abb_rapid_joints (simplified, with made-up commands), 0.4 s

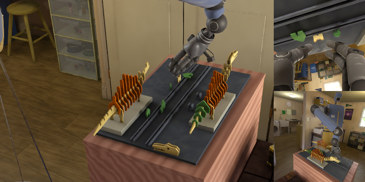R joints 90 23 -122 67 -63 45 -71, 821 -129 74, -42 35 -84, -84 -50 21, 35, tips 0 -29 177, 15 28 178, -15 28 178. Torso joints 840. Base. Camera 284 -1552 927, 20 82 -53, 96 -27 -5
MoveAbsJ [90.2,22.6,-121.5,66.7,-62.5,44.8,-71.3], v10, fine, tool0;
g_MoveTo 34.7;
Set_thumb [0.0,-29.4,176.5];
Set_index [15.2,27.7,178.1];
Set_middle [-15.2,27.9,177.9];
Set_torso [840.1];
Set_base [0.0,0.0,0.0];

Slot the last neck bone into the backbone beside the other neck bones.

MoveAbsJ [89.9,22.5,-121.6,66.3,-62.3,44.7,-71.4], v10, fine, tool0;
g_MoveTo 35.1;
Set_thumb [0.0,-29.2,176.5];
Set_index [15.2,27.2,178.3];
Set_middle [-15.2,27.8,177.9];
